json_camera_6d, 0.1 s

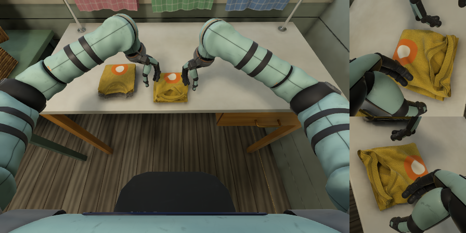R 59 -119 544, 7 75 66, -51 -54 66, 35, tips 12 16 104, 18 63 105, 3 63 105. L -88 -135 548, -6 74 67, -53 54 -65, 39, tips 13 -13 105, 18 -65 105, 3 -66 105. Base. Head 0 54. Camera 1349, 0 -47 -88
{"right": {"position": [0.059, -0.119, 0.544], "rotation": [-0.856, 0.384, -0.346, -0.513, -0.543, 0.665], "gripper": 0.035, "thumb": [0.012, 0.016, 0.104], "index": [0.018, 0.063, 0.105], "middle": [0.003, 0.063, 0.105]}, "left": {"position": [-0.088, -0.135, 0.548], "rotation": [0.845, 0.393, -0.363, -0.532, 0.541, -0.652], "gripper": 0.039, "thumb": [0.013, -0.013, 0.105], "index": [0.018, -0.065, 0.105], "middle": [0.003, -0.066, 0.105]}, "base": [0.000, 0.000, 0.000], "head": [0.000, 0.950]}

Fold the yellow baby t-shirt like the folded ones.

{"right": {"position": [0.055, -0.118, 0.543], "rotation": [-0.803, 0.466, -0.372, -0.590, -0.526, 0.613], "gripper": 0.034, "thumb": [0.012, 0.016, 0.105], "index": [0.018, 0.063, 0.105], "middle": [0.003, 0.064, 0.105]}, "left": {"position": [-0.080, -0.148, 0.554], "rotation": [0.782, 0.481, -0.396, -0.619, 0.532, -0.578], "gripper": 0.044, "thumb": [0.013, -0.011, 0.105], "index": [0.018, -0.068, 0.105], "middle": [0.003, -0.067, 0.105]}, "base": [0.000, 0.000, 0.000], "head": [0.002, 0.948]}
